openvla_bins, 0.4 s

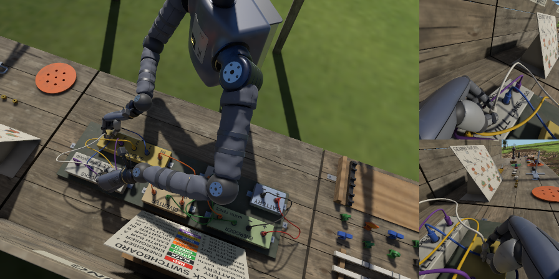R -433 -14 1082, -33 87 37, -93 -36 2, 1, tips 15 37 123, 16 59 126, 6 45 63, -10 43 56, -21 42 51. L -424 131 1001, -54 -15 82, 75 -54 39, 1, tips 15 -35 125, 16 -58 126, 7 -43 72, -10 -40 64, -21 -39 57. Base. Camera 1081, 9 -43 -90

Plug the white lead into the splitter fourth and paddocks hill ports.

128 128 128 128 128 128 0 128 128 128 128 128 128 128 128 128 128 128 128 128 128 128 128 128 128 128 128 128 0 128 127 127 128 129 127 128 128 124 128 128 124 128 127 125 128 128 128
